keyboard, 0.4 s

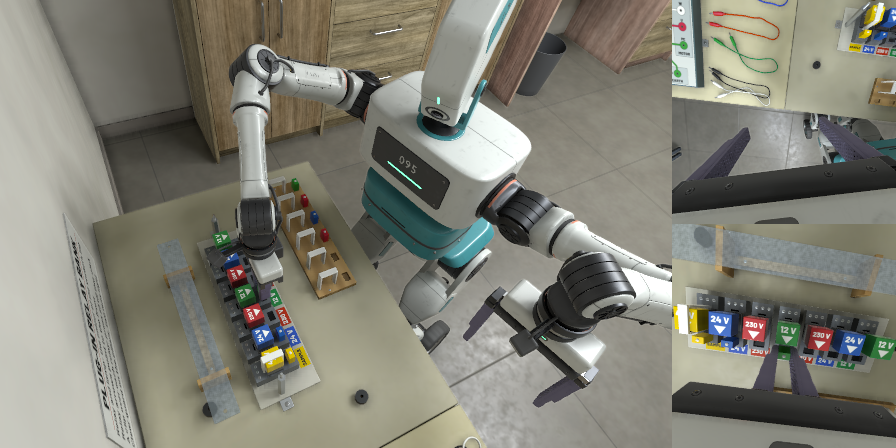R -78 881 475, 0 100 0, -46 0 89, 21. L 338 674 249, 0 100 0, -67 0 74, 128. Base. Camera 952, 8 80 60, 100 -10 0

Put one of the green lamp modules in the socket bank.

R> f14 x10
